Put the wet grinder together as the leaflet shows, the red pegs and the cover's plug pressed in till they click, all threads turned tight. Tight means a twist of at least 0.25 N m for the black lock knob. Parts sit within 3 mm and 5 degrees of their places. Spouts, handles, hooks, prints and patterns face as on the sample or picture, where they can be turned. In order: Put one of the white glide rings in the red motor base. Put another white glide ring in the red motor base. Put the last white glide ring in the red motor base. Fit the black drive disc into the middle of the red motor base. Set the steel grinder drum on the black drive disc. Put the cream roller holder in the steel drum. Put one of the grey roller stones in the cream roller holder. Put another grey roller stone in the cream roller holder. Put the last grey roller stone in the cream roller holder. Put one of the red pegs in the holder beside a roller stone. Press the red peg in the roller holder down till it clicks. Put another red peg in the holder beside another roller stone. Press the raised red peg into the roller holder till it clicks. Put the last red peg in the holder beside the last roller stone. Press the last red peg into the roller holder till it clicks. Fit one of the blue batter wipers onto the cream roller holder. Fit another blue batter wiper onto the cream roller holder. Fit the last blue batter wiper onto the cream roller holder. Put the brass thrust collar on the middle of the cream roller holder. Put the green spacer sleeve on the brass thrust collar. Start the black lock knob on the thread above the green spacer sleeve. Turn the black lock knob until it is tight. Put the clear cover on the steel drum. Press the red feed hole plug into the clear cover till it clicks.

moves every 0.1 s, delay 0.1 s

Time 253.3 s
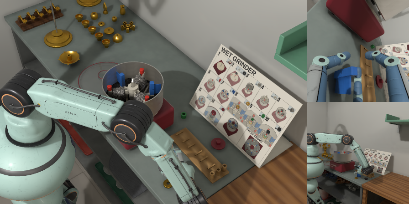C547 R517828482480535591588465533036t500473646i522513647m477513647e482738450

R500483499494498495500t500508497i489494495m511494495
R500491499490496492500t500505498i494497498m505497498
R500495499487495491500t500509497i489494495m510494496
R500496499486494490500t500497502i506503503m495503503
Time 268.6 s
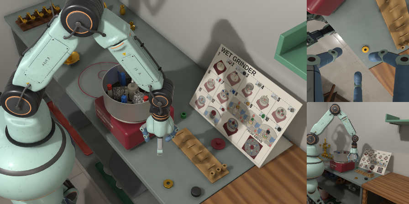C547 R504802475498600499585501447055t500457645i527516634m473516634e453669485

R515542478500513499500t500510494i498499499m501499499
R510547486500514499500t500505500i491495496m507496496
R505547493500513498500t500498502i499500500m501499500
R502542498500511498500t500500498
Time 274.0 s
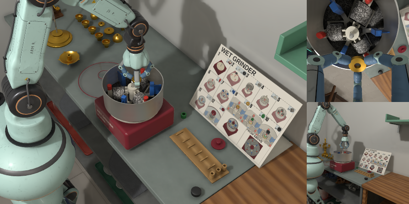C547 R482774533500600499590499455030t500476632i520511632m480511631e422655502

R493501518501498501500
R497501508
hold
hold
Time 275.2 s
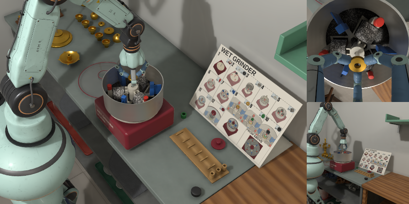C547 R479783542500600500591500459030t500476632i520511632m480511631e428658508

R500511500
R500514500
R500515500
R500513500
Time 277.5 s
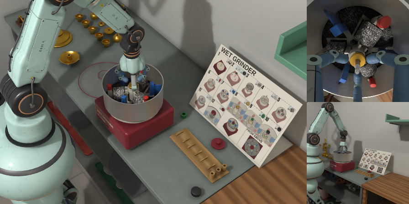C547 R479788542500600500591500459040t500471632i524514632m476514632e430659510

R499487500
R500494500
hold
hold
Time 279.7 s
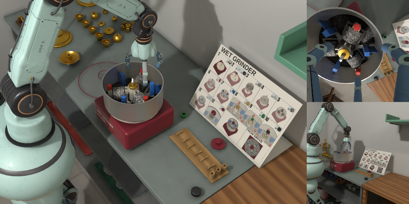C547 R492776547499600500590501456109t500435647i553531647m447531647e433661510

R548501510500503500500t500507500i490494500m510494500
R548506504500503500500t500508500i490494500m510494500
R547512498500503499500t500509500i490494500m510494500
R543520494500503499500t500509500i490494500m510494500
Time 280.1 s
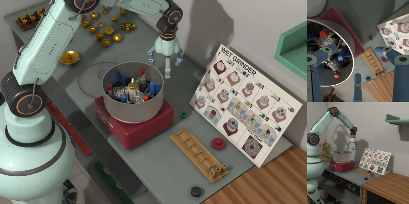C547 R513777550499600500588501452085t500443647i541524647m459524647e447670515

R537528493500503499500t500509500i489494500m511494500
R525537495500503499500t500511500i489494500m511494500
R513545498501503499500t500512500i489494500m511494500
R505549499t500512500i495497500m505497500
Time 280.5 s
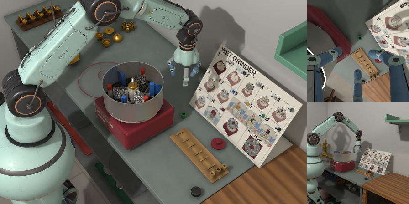C547 R529789548499600499585501448058t500455647i529517647m471516647e460683517

R501549500500502499500t500513500i495497500m505497500
R500549500500503499500t500513500
R500549500500503499500t500503499i495497499m505497499
R500545500t500505498i491495497m509495497
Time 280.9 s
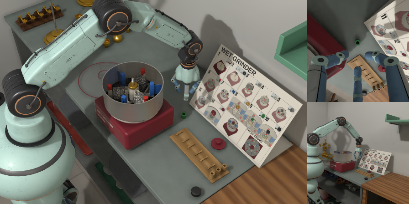C547 R530810548499600500583500444036t500472647i522513647m479512647e467694520

R500539500500502500500t500503499i498499499m502499499
R500528500t500507499i496498498m504498498
R500517500t500502501i504502502m496502502
R500508500
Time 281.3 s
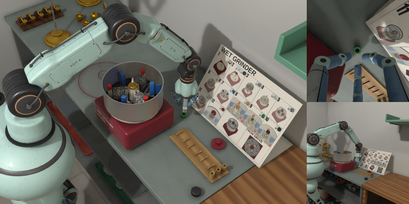C547 R530827547499600500581500442024t500477646i516510645m484509645e472704522

hold
R500500500i502501500m498501500
hold
R500501500
R499508501
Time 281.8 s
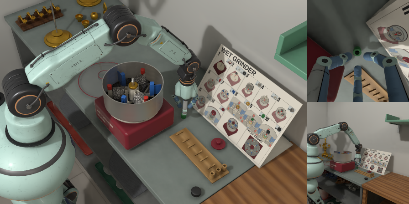C547 R530829547500600500581500442030t500477647i520511647m480511647e473705522

R498516502
R499518501500500499500
R500516500
R500514501
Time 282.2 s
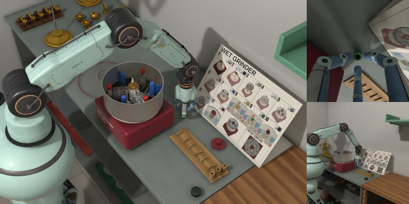C547 R530835548500600500581500442030t500477647i520512647m480511646e474709523

R500512500
R500507500
hold
hold
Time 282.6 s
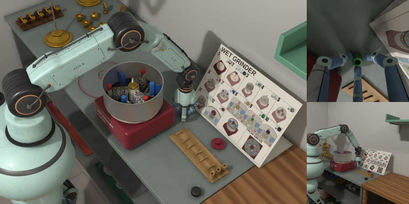C547 R530840548500600500581499442030t500477647i520512647m480511646e475713524

hold
Rt500505500i496498500m504498500
hold
Rt500505500i496498500m504498500
Rt500505500i496497500m504498500
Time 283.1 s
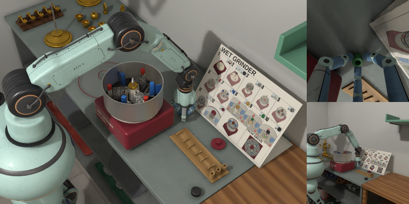C547 R530840548500600500581499442024t500481647i518510647m482510647e475713524

Rt500503500i496497500m504497500
Rt500503498i497498498m504498498
Rt500507496i490495495m510494495
Rt500512494i485492491m515491491
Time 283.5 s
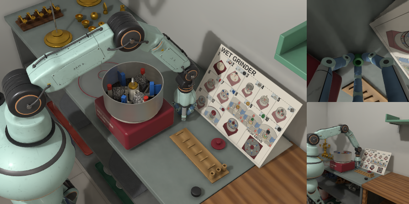C547 R530840548501600500581499442020t500483647i516509647m484509647e475712524

Rt500513494i484491491m516490491
hold
Rm515491491
hold
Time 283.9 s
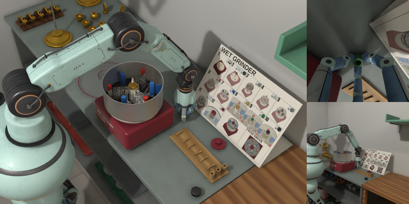C547 R530840548500600500581499442018t500484646i515509646m485509646e475713524

hold
R500491500
R500480500500499500500
R500467500500497500500
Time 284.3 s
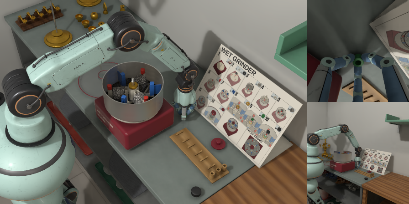C547 R530839548500600500581499442018t500484646i515509646m485509646e475711524

R499458499500495500500
R499452499500494500500
R499449500500494501500
R500448500500494501500
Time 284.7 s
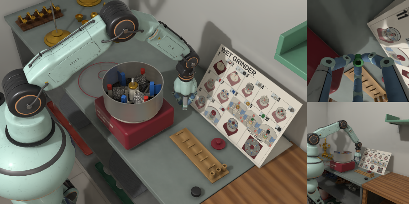C547 R530821548501600500585499448018t500484646i515509646m485509646e470699522

R499448500500494500500
R495449499500494500500
R490450498499493501500
R482452498499493501500
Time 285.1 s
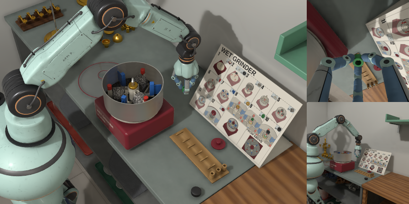C547 R529798548501600501590499456018t500484646i515509646m485509646e462686518

R474456497500493500500
R466462496500493500500
R461468495500494501500
R457473495499494501500
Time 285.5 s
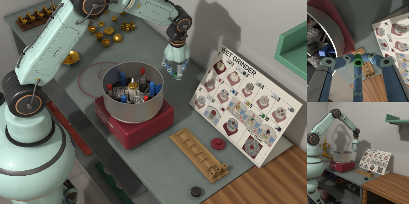C547 R518779547501600500594499466018t500484646i515509646m485509646e449672514

R454479494499493500500
R451487494500493500500
R449493494500494501500
R453498495500495501500
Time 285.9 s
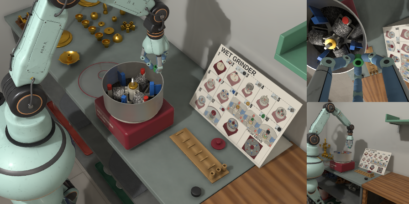C547 R498769544502600500597498475018t500484646i515509646m485509646e432660508

R459502495500495501500
R470503496500496501500
R482502498
R492501499499499501500
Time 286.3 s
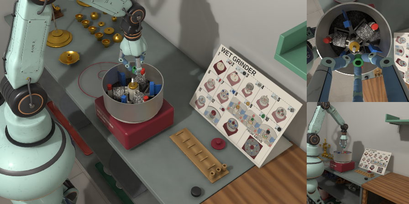C547 R480769542502600500598498483018t500484646i515509646m485509646e420654503

hold
hold
R500500500
hold
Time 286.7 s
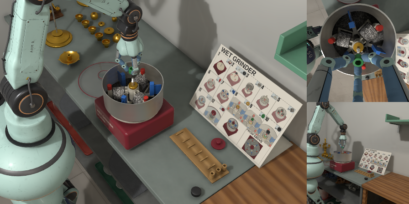C547 R478769542501600499599499484018t500484646i515509646m485509646e419654503

R500505500
R501514500
R501518500
R501516500
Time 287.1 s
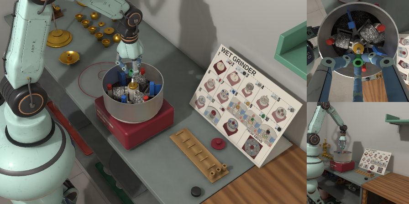C547 R478773542501600499599499483018t500484646i515509646m485509646e421655504

R500513500
R500511500
R500510500
R500509500
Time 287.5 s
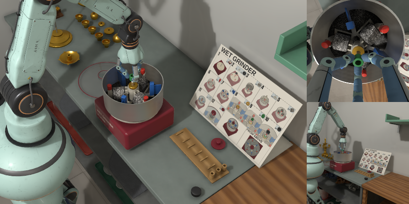C547 R478779542501600499599499483018t500484646i515509646m485509646e424656506

R500509500
R500510500
R500510500
R500509500
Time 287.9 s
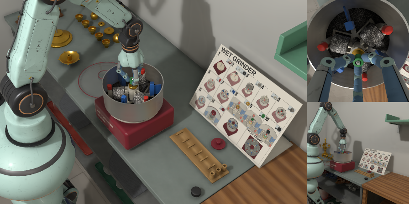C547 R478783542501600499599499483018t500484646i515509646m485509646e427658508

R500507500
hold
hold
Rt500509496i488494494m511492494
Rt500503499i496498498m504497498
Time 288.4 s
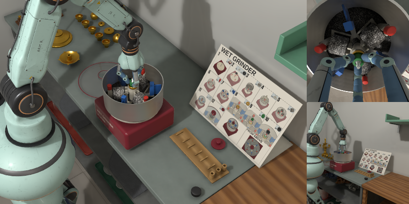C547 R478785542501600499599499483018t500484646i515509646m485509646e428658509

Rt500499500i501500500m499501500
Rt500497500i503501500m498502500
Rt500495500i504502500m496502500
Rt500487500i510506500m490506500
Rt500490500i508505500m492504500
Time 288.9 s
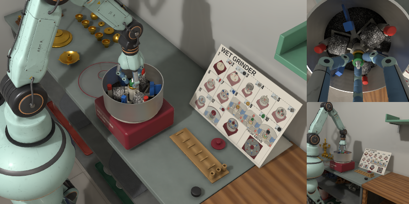C547 R478786542501600499599499483027t500479647i519510646m482511646e428658509

hold
hold
hold
R500499500
R500491500
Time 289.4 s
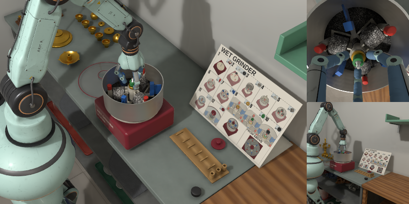C547 R478785542501600499599499483043t500471647i526515646m475515646e428658509

R501483499500499500500
R502478496500493500500
R505478491500487501500
R513486481500484501500
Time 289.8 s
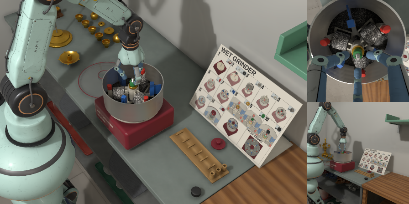C547 R479778541501600500600499491043t500471647i526515646m475515646e425656506

R520495472500482500500
R522498467500481500500
R523499466500481500500
R523499466499481500500
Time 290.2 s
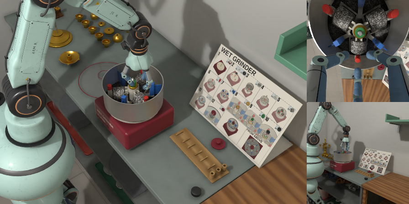C547 R487775528500600501598500518043t500471647i526515646m475515646e425656502

R523499466499480500500
R522499467499480499500
R522500467499481499500
R522503468499481500500
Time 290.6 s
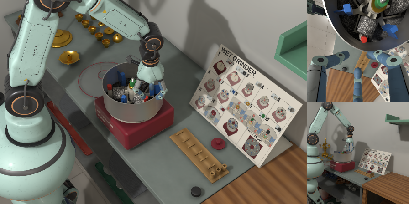C547 R497775513501600500589499546043t500471647i526515646m475515646e430657498

R521506469500481500500
R521509470500480500500
R520512471499480499500
R519516472499481499500
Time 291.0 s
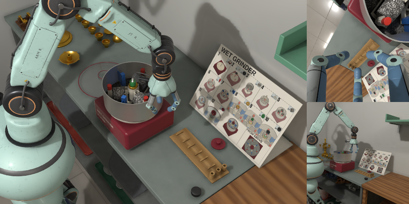C547 R506778499500600501571500570043t500471647i526515646m475515646e437660494

R518519473500481500500
R517523474500481500500
R517525476499481499500
R517527477499481499500
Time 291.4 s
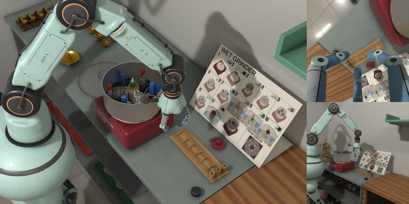C547 R514787487500600501548499588043t500471647i526515646m475515646e447665490

R516528477500481500500
R516529476500480500500
R516529476500480499500
R516529476499481499500
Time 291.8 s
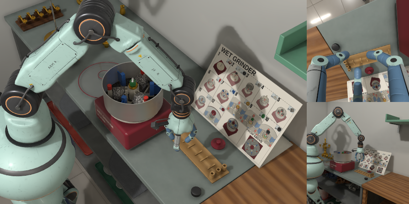C547 R521800477500600501520499598043t500471647i526515646m475515646e458674485

R516528477499481499500
R517528477500481499500
R517529476500481500500
R516529476500481500500
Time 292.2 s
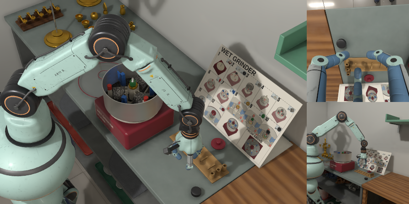C547 R528812466500600501491499600043t500471647i526515646m475515646e468684479

R516528477500481499500
R515526478499483499500
R512524481499485499500
R508519489500490499500
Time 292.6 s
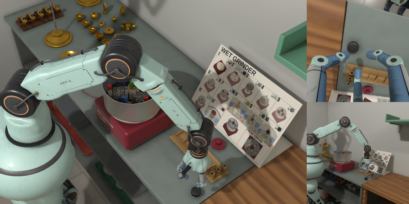C547 R535824457500600500465500594043t500471647i526515646m475515646e476697473

R504514495
R501508499
hold
hold
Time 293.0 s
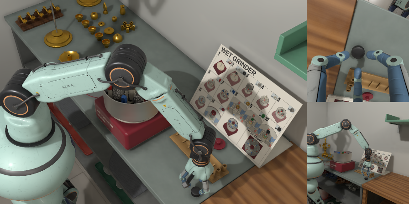C547 R536830454500600501459500591043t500471647i526515646m475515646e479703471

hold
R500508500
R499515500499499500500
R500517500
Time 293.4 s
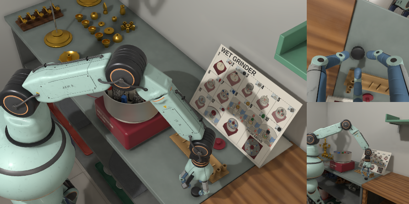C547 R536832454500600500459500591043t500471647i526515646m475515646e479704471

R500515500500500500500
R500514499
R500513499
R500508500
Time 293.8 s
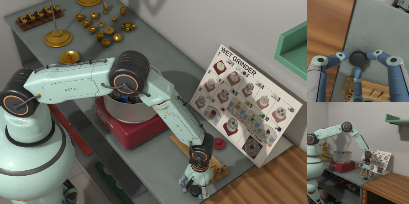C547 R536839454500600500458500591043t500471647i526515646m475515646e481709470

hold
hold
hold
Rt500505500i496498500m504498500
hold
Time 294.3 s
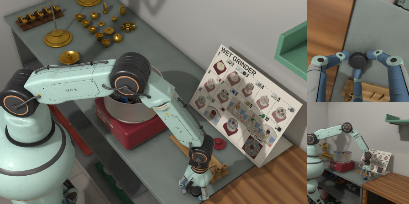C547 R536840454500600500458500591043t500471647i526515646m475515646e482710470

Rt500505500m504498500
Rt500505500i496498500m504498500
Rt500502500i496498500m504498500
Rt500502499i497498499m503498499
Rt500507497i491495496m509494496
